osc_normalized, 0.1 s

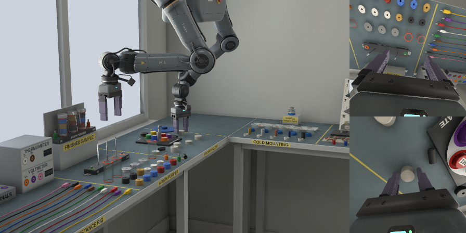R 240 -403 27, 0 0 -100, 50 87 0, 47. L 200 350 247, 0 0 -100, 0 100 0, 94. Base. Camera -930 2206 662, 41 -89 -19, -91 -42 -1

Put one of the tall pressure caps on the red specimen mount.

[0.000, 0.000, 0.000, 0.000, 0.000, 0.000, 0.84, 0.000, 0.000, 0.000, 0.000, 0.000, 0.000, -1.00, 0.000, 0.000, 0.000]
